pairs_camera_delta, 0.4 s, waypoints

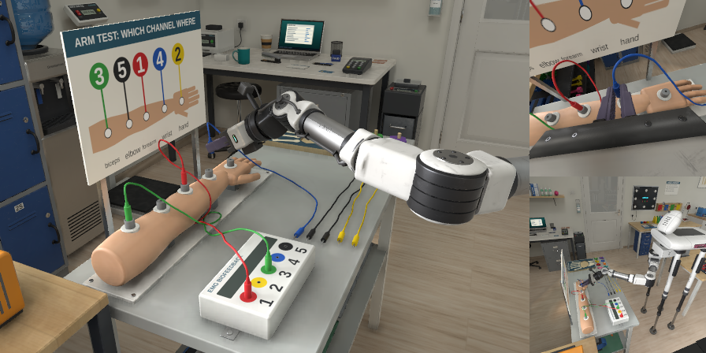R -115 -70 1034, -77 26 59, 48 -38 79, 10. Base. Camera 540, 0 -91 -42

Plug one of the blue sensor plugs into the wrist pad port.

position x=-8 y=+21 z=+16 rotation rx=+1.7 ry=-5.5 rz=+1.4 grip=-10 | base forward=+0 left=+0 turn_left=+0.0
